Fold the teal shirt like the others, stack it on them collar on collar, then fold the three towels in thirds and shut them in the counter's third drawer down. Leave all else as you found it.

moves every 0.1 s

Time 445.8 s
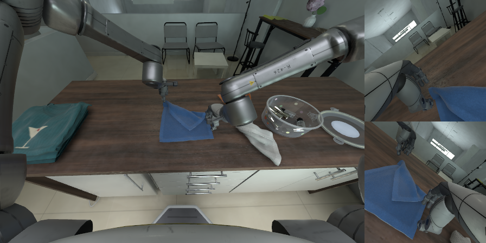C549 R535614347496600507488492599042t514522634i525580636m506580635r489580631e605508315 L475608391501600508503508400042t514478634i525420635m506420635r489420631e424501324 E500549

R499502496 L501499455500499499500
R499502497 L501500456500499499500
R500502497 L500500456e497491494
R500502497 L501500456499500499500e499492495
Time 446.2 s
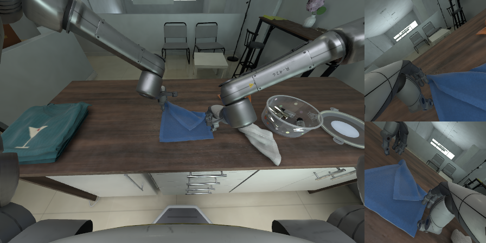C549 R535615347496600507488492599042t514522634i525580636m506580635r489580631e605509316 L476608375502600509504509400042t514478634i525420635m506420635r489420631e422496321 E500549

R500503497 L501501456
R500504497 L501508459499499500500
R500506498 L501515462
R500507500 L501519464
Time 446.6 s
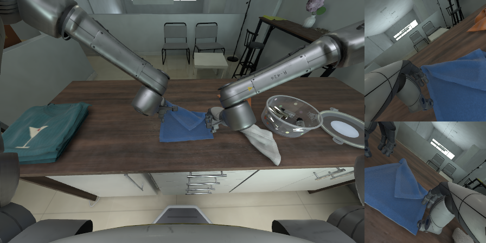C549 R535617346496600507488492599042t514522634i525580636m506580635r489580631e605511317 L476611358503600509505508400042t514478634i525420635m506420635r489420631e422496321 E500549

R500507500 L500520465
R499507499 L501520464e511517512
R499507498 L500519466e513518512
R499509498 L501516478e510517510
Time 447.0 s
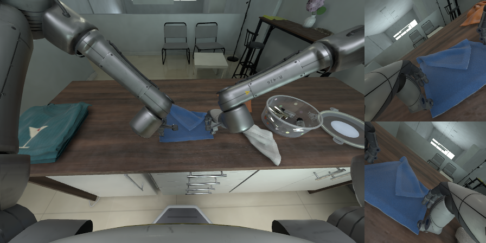C549 R535621346496600507488492599042t514522634i525580636m506580635r489580631e604514318 L477621342503600508505508400042t514478634i525420635m506420635r489420631e426503326 E500549

R500512499 L500514491e505515508
R500513500 L500514498e503514507
R500512500 L499513500e503513506
R499512499 L499513499
